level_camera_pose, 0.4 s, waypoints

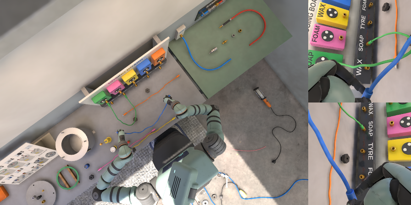R 89 1187 113, 15 84 52, -96 -1 29, 2, tips 13 28 104, 14 48 106, 6 38 52. L -262 1166 -140, -49 86 12, 1 14 -99, 1, tips 11 -29 104, 14 -47 105, 6 -38 53. Base. Camera 1323, -1 100 6, 100 1 0
R522797278515584552404499529002t500500500i500500500m500500500 L434792215451586512501514401001t500500500i500500500m500500500 B500500500

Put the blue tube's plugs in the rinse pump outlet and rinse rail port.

R518796281501586551400501500000t502511497i502489496 L442782226460586530472520406000t505477490i504522488 B500499500
